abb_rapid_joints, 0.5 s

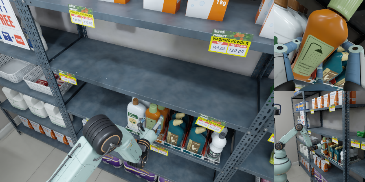R joints 26 40 119 -28 -76 100, 621 -191 201, 100 1 0, 1 -100 0, 91, tips 0 -56 146, 43 29 146, -45 28 146. Torso joints 313. Base. Camera -39 -377 1071, 66 30 -69, 41 -91 0
MoveAbsJ [26.5,40.4,118.7,-27.6,-76.1,99.7], vmax, fine, tool0;
g_MoveTo 90.7;
Set_thumb [0.0,-55.9,145.9];
Set_index [42.6,28.7,146.1];
Set_middle [-44.8,27.8,146.4];
Set_torso [313.2];
Set_base [0.0,0.0,0.0];

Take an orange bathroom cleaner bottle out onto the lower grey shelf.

MoveAbsJ [18.1,36.5,129.0,-18.8,-81.0,95.0], vmax, fine, tool0;
g_MoveTo 75.7;
Set_thumb [0.0,-22.2,139.8];
Set_index [31.9,5.8,143.1];
Set_middle [-31.3,7.4,143.5];
Set_base [0.0,0.2,0.0];
